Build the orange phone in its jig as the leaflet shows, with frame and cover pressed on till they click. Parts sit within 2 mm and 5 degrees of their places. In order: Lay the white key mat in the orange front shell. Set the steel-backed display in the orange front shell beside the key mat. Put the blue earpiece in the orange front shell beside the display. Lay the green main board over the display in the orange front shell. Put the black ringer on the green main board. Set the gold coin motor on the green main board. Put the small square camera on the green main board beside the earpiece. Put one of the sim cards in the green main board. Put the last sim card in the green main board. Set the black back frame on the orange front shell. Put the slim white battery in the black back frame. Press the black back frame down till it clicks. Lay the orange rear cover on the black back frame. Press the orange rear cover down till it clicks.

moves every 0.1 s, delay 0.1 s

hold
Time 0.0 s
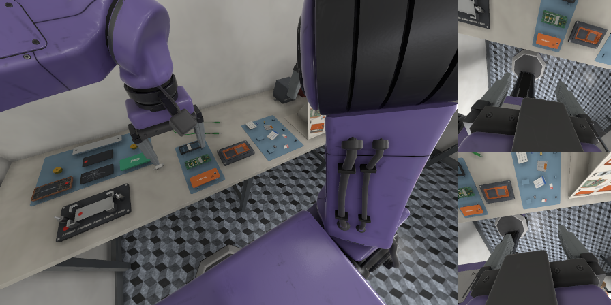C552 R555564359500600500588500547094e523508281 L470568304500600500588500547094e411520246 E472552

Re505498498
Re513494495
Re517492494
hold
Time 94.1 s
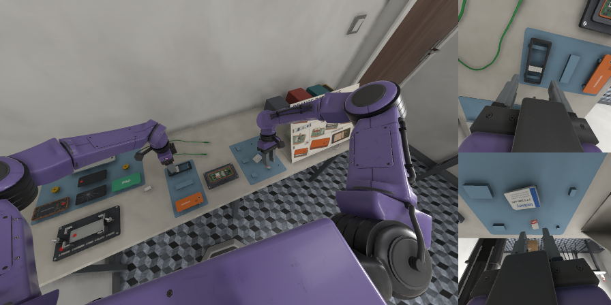C554 R547661350517591462583508556033e580556322 L431654343499600500542500409062e395563277 E483554

R500511497506515495500
R501516495506515496500
R503519494504510498500
R502517494e502507501
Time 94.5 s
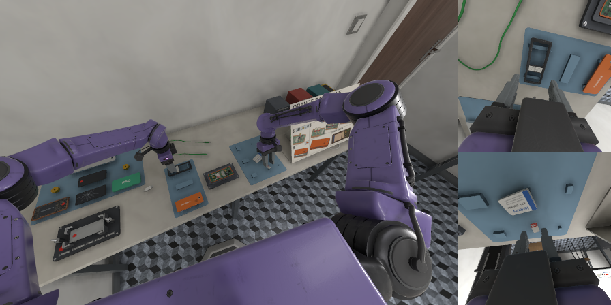C554 R547665349515593465590501543029e579556323 L431654343500600500542500409062e395563277 E483554

R502512496e502507501
R501506498e501505501
Re499502501
hold
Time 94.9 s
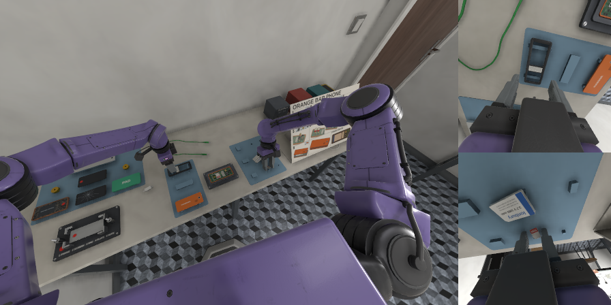C554 R548669348515593466591500541029e580558323 L431654343500600500542500409062e395563277 E483554

hold
hold
R501501499
R501500499500500500497
hold
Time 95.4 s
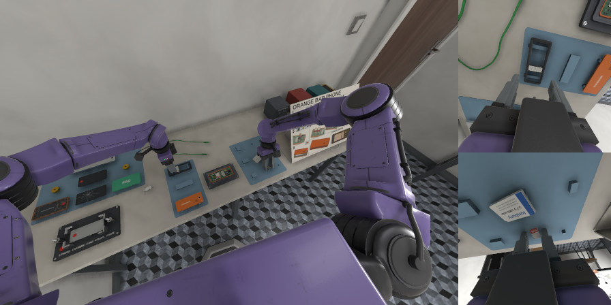C554 R548669348515593466591500541026e580558323 L431655343500600500542500409062e395564277 E483554

R500500499500500500497
hold
R500500499499500500497
hold
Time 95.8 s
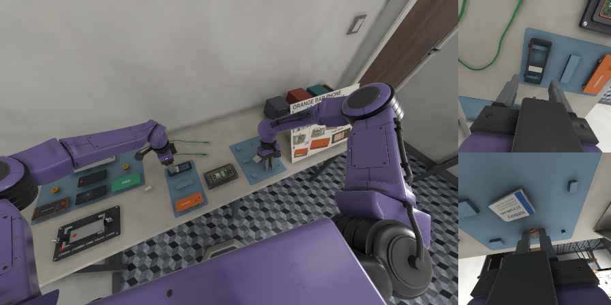C554 R548669348515593466591500541020e580558323 L431654343500600500542500409062e395563277 E483554

R500500500500500500497
hold
R500500500500500500497
hold
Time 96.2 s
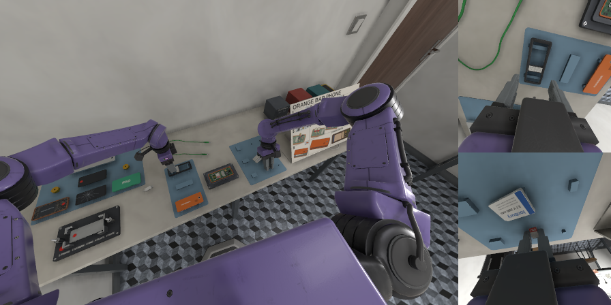C554 R548669347515593466591500541015e580558323 L431654343500600500542500409062e395563277 E483554

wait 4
R501500499
hold
hold
hold
R498490507513500505500e521487488 L505510502
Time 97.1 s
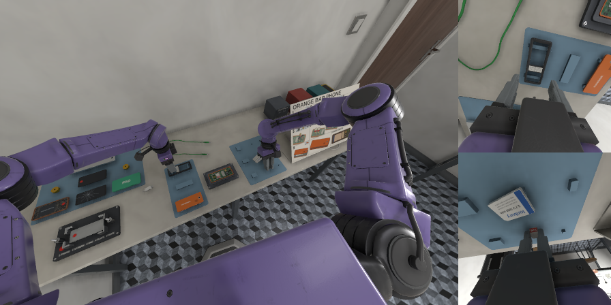C554 R548669347515593466591500541015e580558323 L431654343500600500542500409062e395563277 E483554

R492481513525497511500 L510519505
R478477512527481516500 L514524506
R467482504520464514500 L513520505
R460490497510451508500e501499499 L507513504
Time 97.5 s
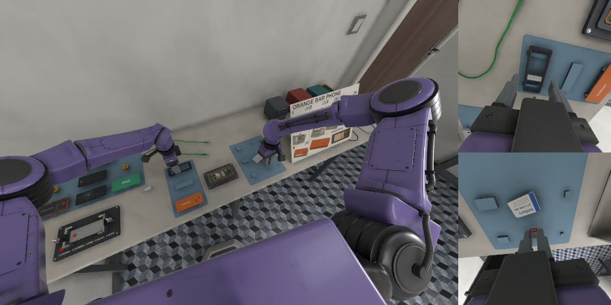C554 R539662351501600498575500566015e589550317 L435663345499600500542500409062e398569281 E483554

R458496492504445503500e491506507
R457500490501443501500e483509512
R458500489500443500500e479508513 L500500500
R459500489500443500500e477509513
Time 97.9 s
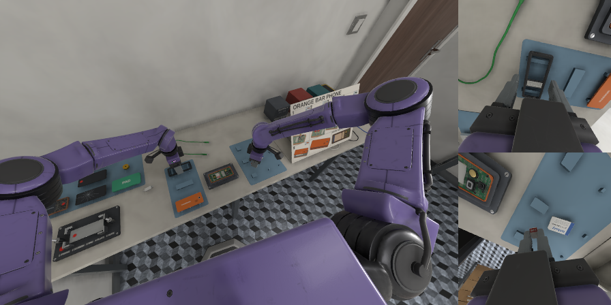C554 R526661347501600500520500598015e585553320 L436664345500600500542500409062e400570281 E483554

R459499488500443500500e476510512
R458500489500442500500e476510511
R458500489500442500500e474512511
R458500489500443501500e474512510
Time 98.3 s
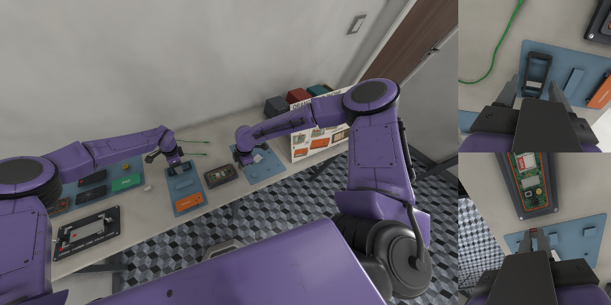C554 R510661343501600500447500585015e575556324 L436663345499600500542500409062e400569281 E483554

R458499489500443501500e473513509
R458500489500443501500e472515508
R458500488500443500500e472516507
R459500489500443500500
